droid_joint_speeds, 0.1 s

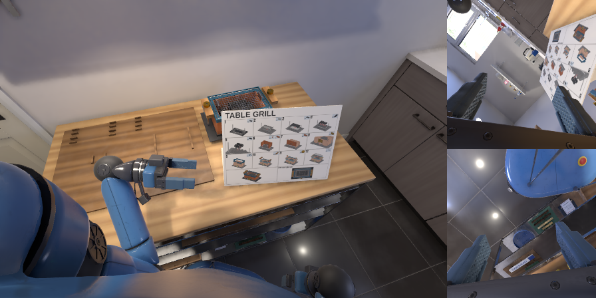R joints -1 -44 143 0 -99 1, 175 -214 839, 0 0 -100, 0 100 0, 94. L joints 38 -7 131 97 -114 -27, 352 173 1086, 25 -96 -13, 82 28 -50, 94. Torso joints 673. Base. Camera 101 17 1589, 57 14 -81, 24 -97 0

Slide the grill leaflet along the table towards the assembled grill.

done
